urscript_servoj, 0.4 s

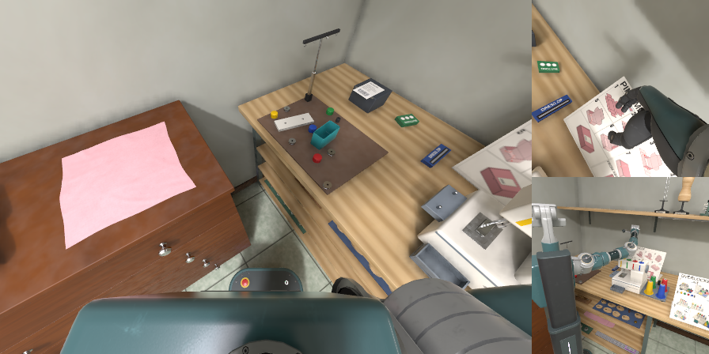R joints 129 85 -103 50 77 -74 -3, 421 -758 279, 0 0 -100, 82 -58 0, 47, tips 15 16 125, 24 77 125, 7 78 126, -10 41 66, -21 39 59. Torso joints 637. Base. Head 0 59. Camera 120 -7 542, 52 0 -86, 0 -100 -1
servoj([2.2552, 1.4781, -1.8034, 0.8641, 1.3469, -1.2986, -0.0565])
rq_move(131)
set_thumb([0.015, 0.016, 0.125])
set_index([0.024, 0.077, 0.125])
set_middle([0.007, 0.078, 0.126])
set_ring([-0.010, 0.041, 0.066])
set_little([-0.021, 0.039, 0.059])
set_torso([0.637])
set_base([0.000, 0.000, 0.0000])
set_head([-0.0010, 1.0267])

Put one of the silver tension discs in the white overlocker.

servoj([2.2557, 1.4794, -1.8031, 0.8659, 1.3462, -1.2981, -0.0557])
rq_move(130)
set_thumb([0.016, 0.016, 0.125])
set_little([-0.021, 0.039, 0.058])
set_base([0.000, 0.000, 0.2410])
